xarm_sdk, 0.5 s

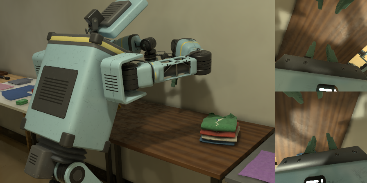R 543 -136 993, -2 15 -99, 93 36 3, 35. L 501 -33 1003, 8 -11 -99, -94 -35 -4, 35. Base. Camera -859 -1130 1408, 72 65 -26, 66 -75 -5
right.set_servo_cartesian([543.1, -136.4, 992.9, 178.2, -8.5, 111.5])
right.set_gripper_position(273)
left.set_servo_cartesian([501.3, -33.5, 1003.2, -177.9, -7.5, -69.8])
left.set_gripper_position(267)
base.move(0.0, 0.0, 0.0)

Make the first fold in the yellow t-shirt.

right.set_servo_cartesian([543.1, -136.2, 992.9, 178.2, -8.5, 111.5])
left.set_servo_cartesian([501.3, -33.3, 1003.2, -177.9, -7.5, -69.8])
base.move(0.1, 78.8, -0.1)
